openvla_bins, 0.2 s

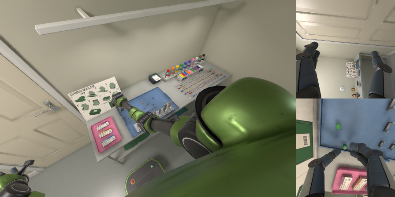R -285 109 992, 6 65 76, 80 42 -42, 21, tips 0 -20 145, 12 18 146, -12 19 147. L -642 298 415, -92 -30 24, 0 62 79, 126, tips 0 75 145, 12 -74 147, -12 -74 147. Base. Head -33 52. Camera 899, 0 -62 -78

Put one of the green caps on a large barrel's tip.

128 129 131 128 128 128 43 128 128 128 128 128 128 128 128 128 128 128 128 128 128 128 255 128 128 128 128 128 128 128 128 128 128 128 128 128 128
